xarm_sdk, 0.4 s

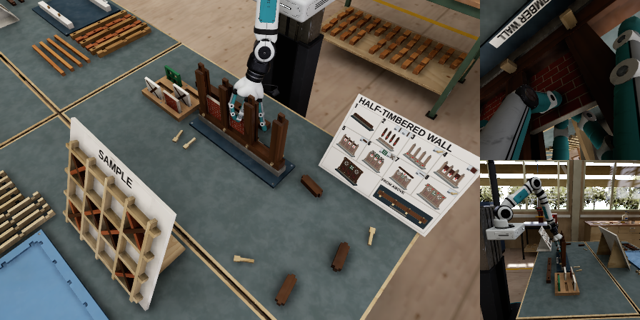R 531 244 163, 44 -4 -90, 90 1 44, 11, tips 0 -10 145, 96 -31 143, 8 13 148, -8 13 148, -96 -32 143. Base. Camera 1117 806 1007, -43 -41 -81, -68 73 -1
arm.set_servo_cartesian([531.4, 243.7, 163.5, 154.2, 2.1, 89.4])
arm.set_gripper_position(59)
arm.move_thumb(0.0, -10.3, 144.8)
arm.move_index(95.7, -31.5, 142.7)
arm.move_middle(7.8, 13.1, 147.5)
arm.move_ring(-7.5, 12.8, 148.3)
arm.move_little(-95.9, -31.6, 142.5)
base.move(0.0, 0.0, 0.0)

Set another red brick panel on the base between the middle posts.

arm.set_servo_cartesian([532.4, 243.5, 150.7, 153.5, 2.2, 89.3])
arm.set_gripper_position(0)
arm.move_thumb(0.0, -1.5, 140.1)
arm.move_index(99.9, -32.5, 139.6)
arm.move_middle(4.9, 0.4, 141.1)
arm.move_ring(-4.4, -1.2, 141.0)
arm.move_little(-100.0, -32.5, 139.5)
base.move(0.1, 0.0, 0.0)
